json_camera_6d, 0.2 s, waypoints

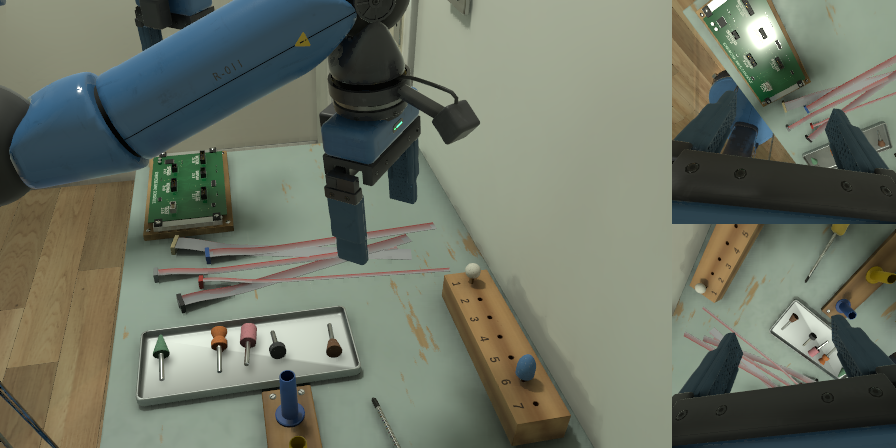R 42 -6 626, 10 79 61, -52 56 -65, 94. L -211 -213 902, 2 80 60, 87 28 -41, 94. Base. Camera 596, 0 -81 -59
{"right": {"position": [0.042, -0.006, 0.626], "rotation": [0.851, 0.249, -0.461, -0.515, 0.561, -0.648], "gripper": 0.094}, "left": {"position": [-0.211, -0.213, 0.902], "rotation": [0.491, -0.529, 0.692, 0.871, 0.276, -0.407], "gripper": 0.094}, "base": [0.000, 0.000, 0.000]}

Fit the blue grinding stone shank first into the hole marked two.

{"right": {"position": [0.044, -0.005, 0.627], "rotation": [0.855, 0.229, -0.466, -0.507, 0.565, -0.651], "gripper": 0.094}, "left": {"position": [-0.212, -0.213, 0.902], "rotation": [0.491, -0.529, 0.692, 0.871, 0.275, -0.408], "gripper": 0.094}, "base": [0.000, 0.000, 0.001]}
